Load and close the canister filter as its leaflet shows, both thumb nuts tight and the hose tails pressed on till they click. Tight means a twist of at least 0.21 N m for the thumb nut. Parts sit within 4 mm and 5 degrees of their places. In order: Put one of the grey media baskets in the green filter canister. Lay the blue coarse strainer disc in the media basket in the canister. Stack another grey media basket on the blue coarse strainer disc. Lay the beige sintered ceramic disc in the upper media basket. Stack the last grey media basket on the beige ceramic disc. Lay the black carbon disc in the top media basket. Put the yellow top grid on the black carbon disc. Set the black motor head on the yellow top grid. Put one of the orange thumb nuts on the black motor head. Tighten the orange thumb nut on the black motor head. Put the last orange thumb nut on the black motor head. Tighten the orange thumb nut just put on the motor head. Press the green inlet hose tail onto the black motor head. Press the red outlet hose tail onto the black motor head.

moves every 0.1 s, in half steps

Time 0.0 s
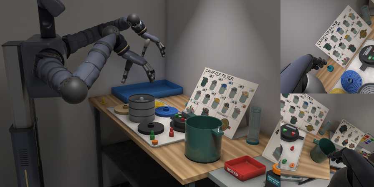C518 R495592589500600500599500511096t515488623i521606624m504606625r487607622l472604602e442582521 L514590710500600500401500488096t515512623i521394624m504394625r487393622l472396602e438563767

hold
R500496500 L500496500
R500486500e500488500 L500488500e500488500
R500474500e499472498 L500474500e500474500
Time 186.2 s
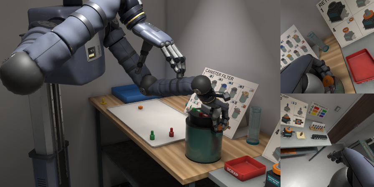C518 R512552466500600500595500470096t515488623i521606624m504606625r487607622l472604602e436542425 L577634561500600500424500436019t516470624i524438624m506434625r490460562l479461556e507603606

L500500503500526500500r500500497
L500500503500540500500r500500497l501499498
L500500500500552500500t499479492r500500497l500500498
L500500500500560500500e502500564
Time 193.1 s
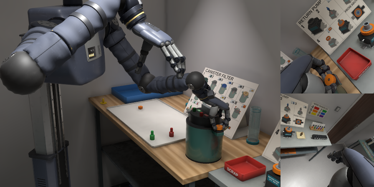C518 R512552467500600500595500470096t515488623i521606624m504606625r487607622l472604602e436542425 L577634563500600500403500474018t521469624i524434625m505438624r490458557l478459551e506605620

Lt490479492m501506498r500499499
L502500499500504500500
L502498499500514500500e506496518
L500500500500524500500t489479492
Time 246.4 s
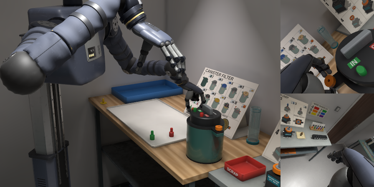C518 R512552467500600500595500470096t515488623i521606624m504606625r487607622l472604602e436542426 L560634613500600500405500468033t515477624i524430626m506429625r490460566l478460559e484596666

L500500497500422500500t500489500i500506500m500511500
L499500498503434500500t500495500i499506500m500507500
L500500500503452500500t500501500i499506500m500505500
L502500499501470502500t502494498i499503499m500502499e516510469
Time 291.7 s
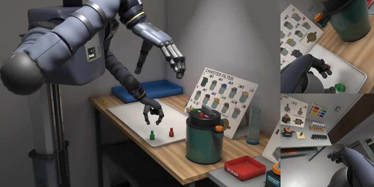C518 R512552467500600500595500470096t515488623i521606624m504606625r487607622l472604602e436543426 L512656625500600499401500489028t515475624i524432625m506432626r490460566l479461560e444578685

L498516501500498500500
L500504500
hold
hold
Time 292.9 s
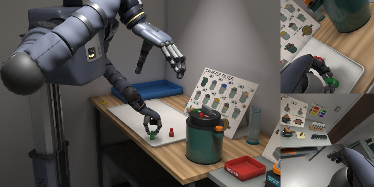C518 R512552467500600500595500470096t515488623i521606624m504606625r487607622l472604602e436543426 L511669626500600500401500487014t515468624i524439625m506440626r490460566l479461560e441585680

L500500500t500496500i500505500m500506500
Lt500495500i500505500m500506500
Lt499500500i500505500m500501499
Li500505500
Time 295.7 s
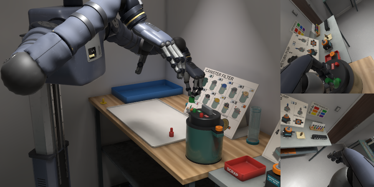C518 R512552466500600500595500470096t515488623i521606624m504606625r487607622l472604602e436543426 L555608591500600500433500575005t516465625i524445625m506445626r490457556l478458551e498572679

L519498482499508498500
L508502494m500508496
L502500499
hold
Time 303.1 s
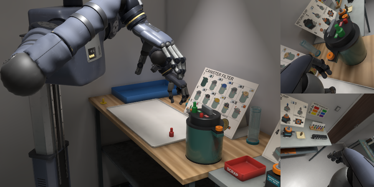C518 R512552466500600500595500470096t515488623i521606624m504606625r487607622l472604602e436543426 L540630626499600501407498536027t515475625i524432625m506433625r490460566l478461560e488533692

L477588551500468500500
L481592540501472502500
L487584526501478502500
L493570513501482502500
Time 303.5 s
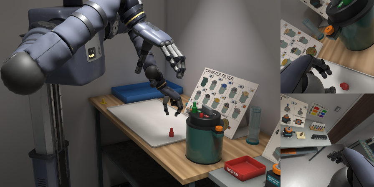C518 R512552467500600500595500470096t515488623i521606624m504606625r487607622l472604602e436543426 L536649635497600501401497515027t515475625i524432625m506433625r490460566l478461560e485547693

L497550505502488499500
L497532502502494499500
L497514500
L500504500
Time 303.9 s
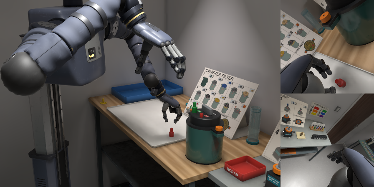C518 R512552467500600500595500470096t515488623i521606624m504606625r487607622l472604602e436543426 L535657636497600501400497509027t515475625i524432625m506433625r490460566l478461560e483556692

hold
hold
hold
hold
L500514497499500498500
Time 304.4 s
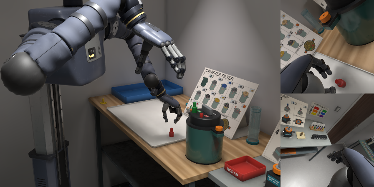C518 R512552467500600500595500470096t515488623i521606624m504606625r487607622l472604602e436543426 L535658636498600501400498510027t515475625i524432625m506433625r490460566l478461560e483556692

L503530495498500497500
L502542493
L502546496500500497500t500495499i500503500m500503500
L500540497t500494499i500504500m500504500
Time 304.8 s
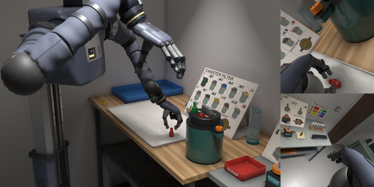C518 R512552467500600500595500470096t515488623i521606624m504606625r487607622l472604602e436543426 L536667635500600500400500510023t515472624i524434625m506434625r490460566l478461560e480564690

L499528498499500498500t500495500i500504500m500504500
L500514500t500497500i500504500m500504500
Lt500497500i500504500m500504500
Lt500496500i500504500m500504500
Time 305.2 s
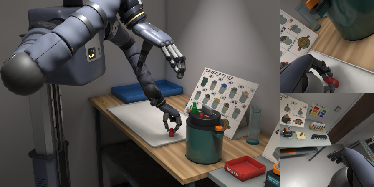C518 R512552467500600500595500470096t515488623i521606624m504606625r487607622l472604602e436543426 L536669635500600500400500510013t515468624i524439625m506439625r490460566l478461560e479568689

Li500505500m500504500
Lt500496500i500505500m500504500
Lt500496500i500505500m500504500
Lt500499500i500501500m501500500
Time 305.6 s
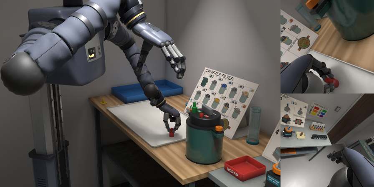C518 R512552467500600500595500470096t515488623i521606624m504606625r487607622l472604602e436543426 L536669635500600500400500510008t515466625i524443626m506443626r490460566l478461560e479568689

Lt500495498i499502499m500501499r500500499l501500499
Lt501490497i499503498m500503498r500500497l501500497
Lt501488496i499505498m499505497
L500498500r500500497l501500497
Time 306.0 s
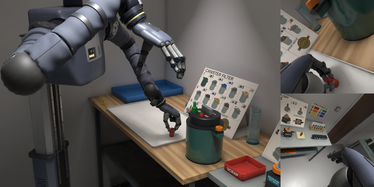C518 R512552467500600500595500470096t515488623i521606624m504606625r487607622l472604602e436543426 L536669635500600500400500510006t515464624i524443625m506443625r490460563l479461557e479568689

L500484500i499506498m500506498r500500497l501500497
L500466500m500505498
L502444499500504500500r500500497l500500498
L504426492500508500500
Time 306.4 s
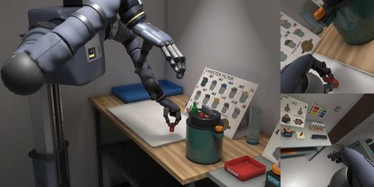C518 R512552467500600500595500470096t515488623i521606624m504606625r487607622l472604602e436543426 L536660635500600500401500511005t515464624i524443625m506443625r490460560l479461554e481562691

L506410485500512500500i498506498r500499497l500499498
L510404477500514500500
L514404469501516502500
L517406464501518502500r499499499l500499499
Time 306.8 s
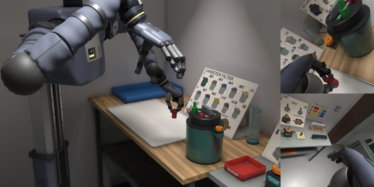C518 R512552467500600500595500470096t515488623i521606624m504606625r487607622l472604602e436543426 L538639629500600501403500522005t515464624i524443625m506443625r490459557l479460552e486544693

L519410457498520501500
L522412450498520501500
L524418443500520500500r500499499l500499499
L527424438500520500500
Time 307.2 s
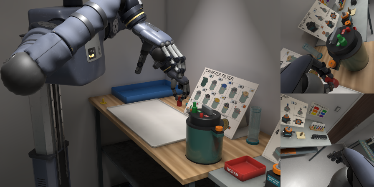C518 R512552467500600500595500470096t515488623i521606624m504606625r487607622l472604602e436543426 L543621618500600501407500537005t515464624i524443625m506443625r490458556l478459551e488537692

L529430434500520500500
L530432428498520501500
L532438424498520501500
L535446419500520500500
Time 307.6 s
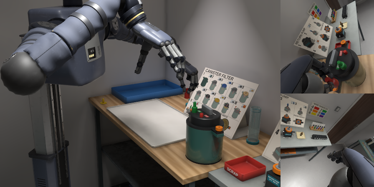C518 R512552467500600500595500470096t515488623i521606624m504606625r487607622l472604602e436543426 L550606602499600500413500550005t515464624i524443625m506443625r490458556l478458551e491559688

L536456413500520500500
L536464410500518500500
L536480413500516500500
L534498420499514498500
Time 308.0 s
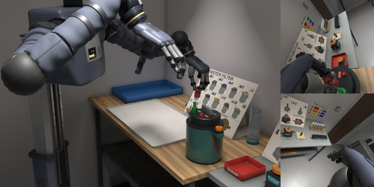C518 R512552466500600500595500470096t515488623i521606624m504606625r487607622l472604602e436543426 L559600583499600500421499561005t515464624i524443625m506443625r490458556l478458551e507576670

L524522440499510498500
L516538462499508498500
L508536481
L502526493499502498500
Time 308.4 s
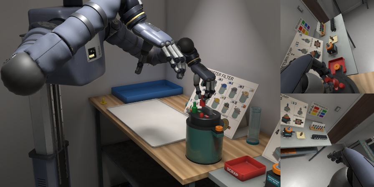C518 R512552467500600500595500470096t515488623i521606624m504606625r487607622l472604602e436543426 L562607575500600500424500565005t515464624i524443625m506443625r490458556l478458551e511582661

L500514500
hold
hold
hold
hold
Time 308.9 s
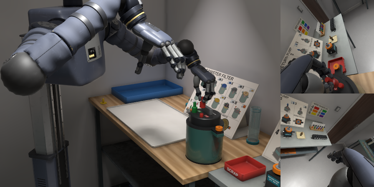C518 R512552466500600500595500470096t515488623i521606624m504606625r487607622l472604602e436543426 L562608575500600500424500565005t515464624i524443625m506443625r490458556l478458551e510583661

L498504501
L498510501
L498512501497500500500
L497510500
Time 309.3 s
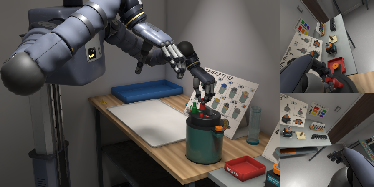C518 R512552467500600500595500470096t515488623i521606624m504606625r487607622l472604602e436543426 L562610575500600498424501565005t515464624i524443625m506443625r490458556l478458551e509583662

L497510500
L497512500497500500500
L498512501
L500510500
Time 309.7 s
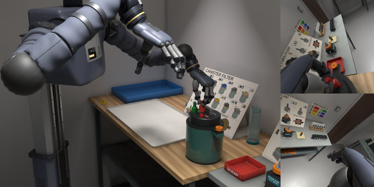C518 R512552467500600500595500470096t515488623i521606624m504606625r487607622l472604602e436543426 L561613575500600497424502565005t515464624i524443625m506443625r490458556l478458551e508584663

L500510500
L500512500
L500512500
L500510500
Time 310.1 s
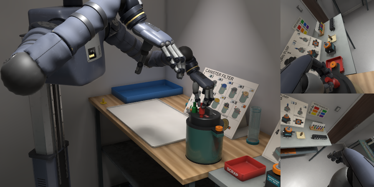C518 R512552467500600500595500470096t515488623i521606624m504606625r487607622l472604602e436543426 L561615575500600497424502565005t515464624i524443625m506443625r490458556l478458551e507585663

L498510501
L498512501
L500512500
L499512498
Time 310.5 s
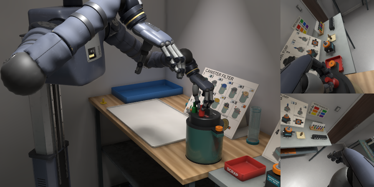C518 R512552467500600500595500470096t515488623i521606624m504606625r487607622l472604602e436543426 L561618575500600497424502565005t515464624i524443625m506443625r490458556l478458551e506585663

L500512500
L500510500
hold
hold
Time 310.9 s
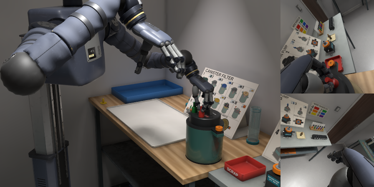C518 R512552467500600500595500470096t515488623i521606624m504606625r487607622l472604602e436543426 L561619575501600497424502565005t515464624i524443625m506444624r490458556l478458551e506586663

Li499507498m500504499r500499500
hold
L498506501t501485495i498509497m500506498
L498512501t502479492i497511495m500508496
L500516503
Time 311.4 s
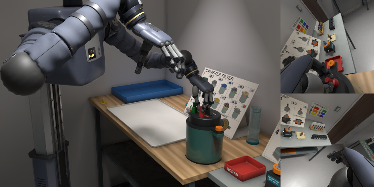C518 R512552467500600500595500470096t515488623i521606624m504606625r487607622l472604602e436543426 L561619575501600497424503565005t515464624i524444625m506444624r490457556l478458551e505586663

L498522501t502478491i498511495m500509496
L498528501m500508497
L498532501
L497532502i497510496m499510496
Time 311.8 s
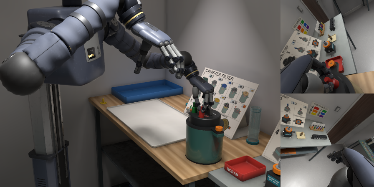C518 R511552467500600500595500470096t515488623i521606624m504606625r487607622l472604602e436543426 L562620575502600496424504565004t515464624i524445624m506444623r490457556l478458551e505586662

L495534504
L498536504
L498538504
hold
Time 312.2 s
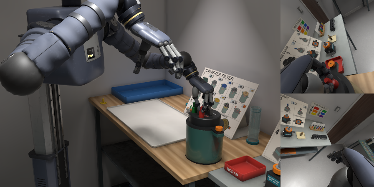C518 R511552466500600500595500470096t515488623i521606624m504606625r487607622l472604602e436543426 L562620575503600496425505565005t515465624i523446624m505445622r490457556l478458551e505587663

L498540504
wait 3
L497542505
hold
hold
L498522504t502485495i499505498m500505499
